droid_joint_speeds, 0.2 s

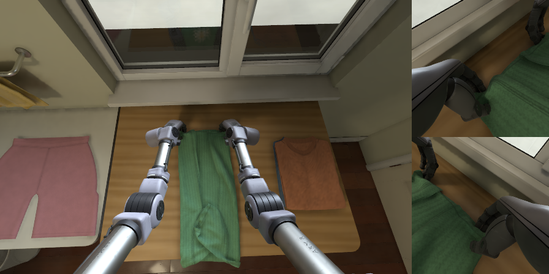R joints 24 -9 50 18 -38 -23, 580 -108 18, -2 20 -98, 96 29 4, 25, tips 16 24 124, 22 65 125, 5 64 125, -12 65 122, -32 66 110. L joints 26 -8 46 20 -38 -25, 587 110 17, -2 -20 -98, -95 31 -4, 25, tips 15 -24 124, 22 -65 126, 5 -64 125, -12 -65 122, -32 -65 110. Torso joints 661. Base. Camera 216 -2 909, 36 -1 -93, -4 -100 0

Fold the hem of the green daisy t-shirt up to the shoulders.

[-0.04, 0.00, 0.06, 0.00, -0.03, 0.00, 0.82, -0.001, 0.017, 0.001, -0.001, -0.012, 0.000, 0.000, -0.013, 0.000, 0.001, -0.013, 0.000, 0.002, -0.007, 0.000, -0.03, 0.00, 0.05, 0.00, -0.02, 0.00, 0.82, 0.000, -0.005, 0.000, -0.001, 0.012, 0.000, 0.000, 0.013, 0.000, 0.001, 0.013, 0.000, 0.004, 0.015, 0.000, 0.000, 0.000, 0.000, 0.00]
